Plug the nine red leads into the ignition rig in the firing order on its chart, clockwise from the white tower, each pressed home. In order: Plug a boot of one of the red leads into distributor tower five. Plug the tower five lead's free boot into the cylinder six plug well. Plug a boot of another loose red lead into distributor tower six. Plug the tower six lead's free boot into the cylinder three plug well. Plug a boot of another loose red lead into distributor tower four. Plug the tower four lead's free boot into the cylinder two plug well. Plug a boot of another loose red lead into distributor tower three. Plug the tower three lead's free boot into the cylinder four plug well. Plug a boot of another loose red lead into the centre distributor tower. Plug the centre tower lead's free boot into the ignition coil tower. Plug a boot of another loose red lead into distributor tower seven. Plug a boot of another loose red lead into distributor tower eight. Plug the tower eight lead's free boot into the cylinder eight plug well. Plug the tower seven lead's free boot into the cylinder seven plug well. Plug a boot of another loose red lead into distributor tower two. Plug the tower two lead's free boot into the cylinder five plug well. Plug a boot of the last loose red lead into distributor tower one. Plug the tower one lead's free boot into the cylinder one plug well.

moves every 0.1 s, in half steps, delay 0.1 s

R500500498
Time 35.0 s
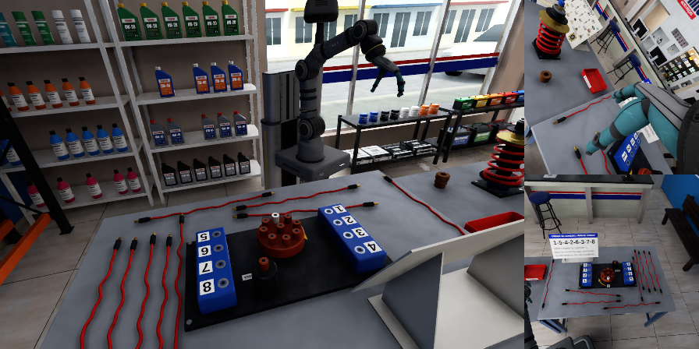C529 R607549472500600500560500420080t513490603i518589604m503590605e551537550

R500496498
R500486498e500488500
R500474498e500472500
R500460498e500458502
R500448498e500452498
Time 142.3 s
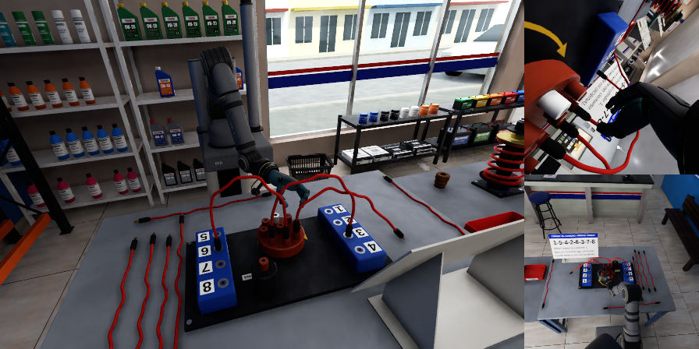C529 R517598384506517402600502506028t513519604i518560605m503560606e466517458

hold
hold
hold
hold
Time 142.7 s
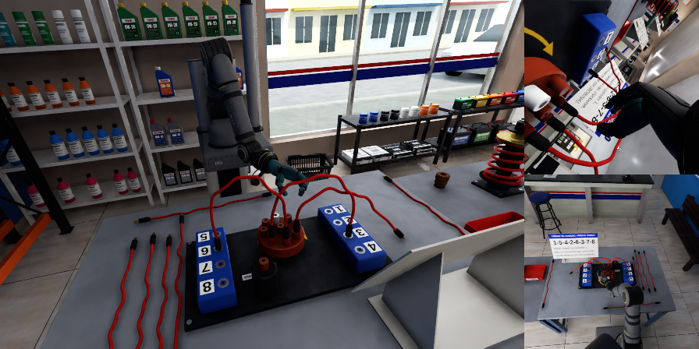C529 R517593387506517402600501506028t513519604i518560605m503560606e465513462

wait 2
R494480519
R491456541
R488428555
R488408553
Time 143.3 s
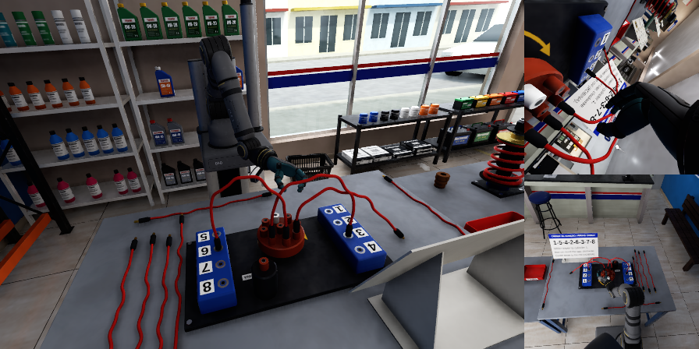C529 R516590391506517402600501506028t513519604i518560605m503560606e465510466

R489396545
R490388535
R491392523
R493398513
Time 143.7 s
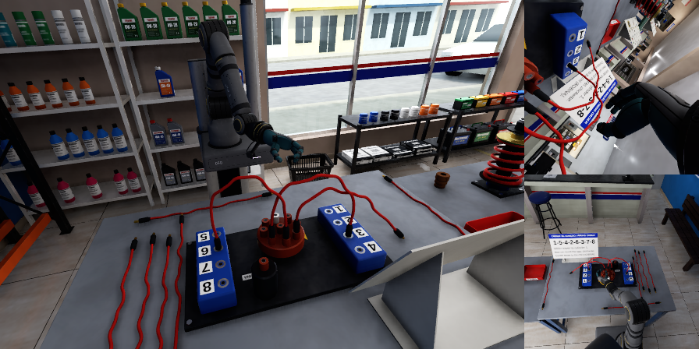C529 R514572400506517402600501507028t513519604i518560605m503560606e462499487

R493414507
R494432503
R496460500
R498482498
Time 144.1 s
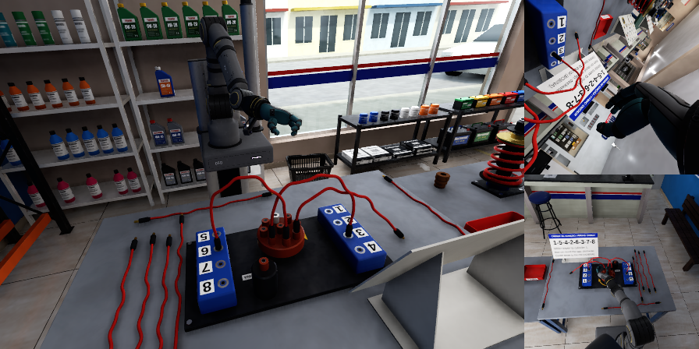C529 R513555402506517402600502506028t513519604i518560605m503560606e459496503

hold
hold
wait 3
R500502498
hold
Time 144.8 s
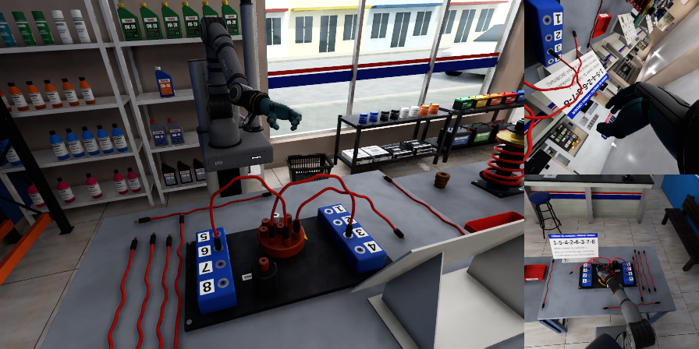C529 R513553402506517402600502506028t513519604i518560605m503560606e459496505

hold
hold
B501501500
B505509500
B512521501
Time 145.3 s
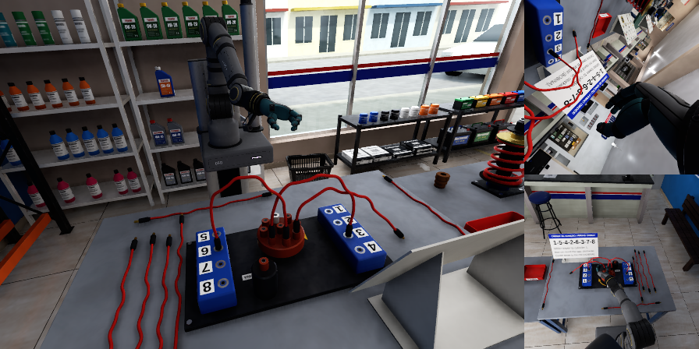C529 R513553402506517402600501506028t513519604i518560605m503560606e459496504

R506502497500500500500 B520533502
R507502495 B523539502
B522536501
B516526501
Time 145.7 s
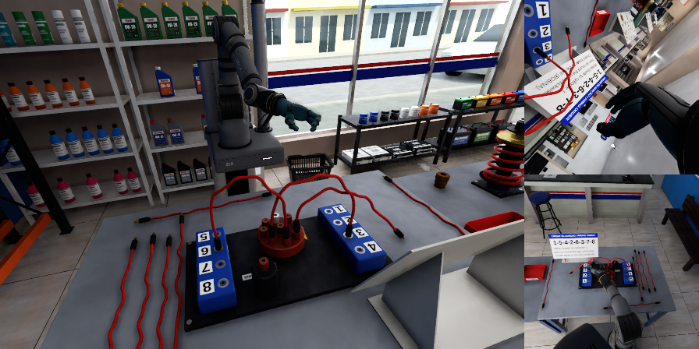C529 R528553398507517402600501507028t513519604i518560605m503560606e473496500

B507512501
hold
hold
hold
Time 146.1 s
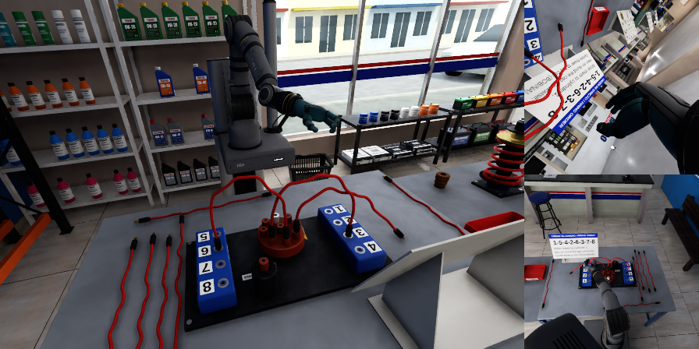C529 R535553395507517402600501507028t513519604i518560605m503560606e480496498

hold
hold
hold
R514516504505504492500
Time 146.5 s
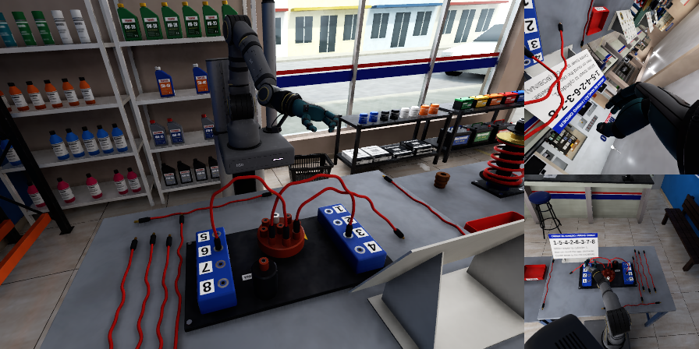C529 R535553395507517402600501507028t513519604i518560605m503560606e480496498

R531534507512510483500
R547552511517516476500
R555562510521520472500
R561568509521520470500
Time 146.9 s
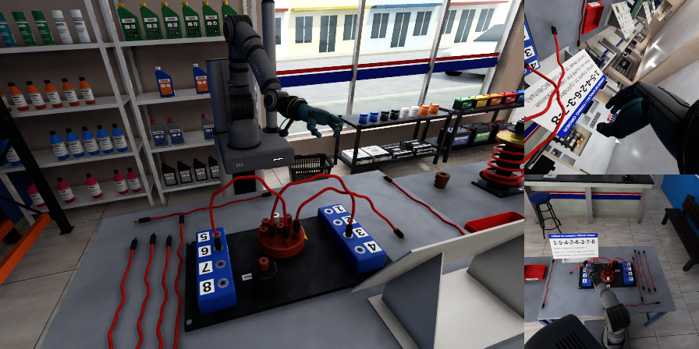C529 R540558397503522403600492502028t513519604i518560605m503560606e482497493

R564572507523520470500
R566574503524520468500
R568576499524520468500
R573580494522520468500
